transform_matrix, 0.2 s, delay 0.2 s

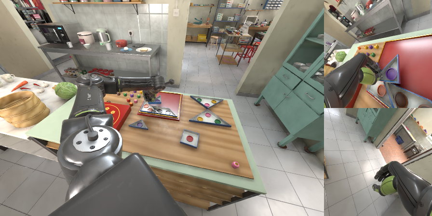R 288 -445 186, 0 0 -100, 97 -25 0, 15, tips 15 32 125, 21 62 125, 4 62 125, -12 62 122, -27 64 109. L 422 561 83, -1 6 -100, -16 -99 -5, 0, tips 16 -42 124, 19 -55 126, 5 -52 125, -12 -47 121, -28 -49 109. Base. Head 49 43. Camera 75 62 569, 49 55 -68, 75 -66 0
right matrix: 0.254 0.967 -0.003 0.288 0.967 -0.254 0.001 -0.445 0.001 -0.003 -1.000 0.186; gripper: 0.015; thumb: 0.015 0.032 0.125; index: 0.021 0.062 0.125; middle: 0.004 0.062 0.125; ring: -0.012 0.062 0.122; little: -0.027 0.064 0.109
left matrix: 0.986 -0.164 -0.014 0.422 -0.163 -0.985 0.055 0.561 -0.023 -0.052 -0.998 0.083; gripper: 0.000; thumb: 0.016 -0.042 0.124; index: 0.019 -0.055 0.126; middle: 0.005 -0.052 0.125; ring: -0.012 -0.047 0.121; little: -0.028 -0.049 0.109
base: 0.000 0.000 0.000
head: 0.847 0.749

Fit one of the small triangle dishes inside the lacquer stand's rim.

right matrix: 0.254 0.967 -0.003 0.288 0.967 -0.254 0.002 -0.445 0.001 -0.003 -1.000 0.186; middle: 0.004 0.061 0.126; ring: -0.013 0.062 0.122; little: -0.027 0.064 0.110
left matrix: 0.966 0.252 -0.052 0.442 0.255 -0.964 0.076 0.637 -0.030 -0.087 -0.996 0.083; thumb: 0.018 -0.072 0.109; index: 0.019 -0.033 0.116; middle: 0.005 -0.044 0.121; ring: -0.012 -0.044 0.119
head: 0.846 0.749
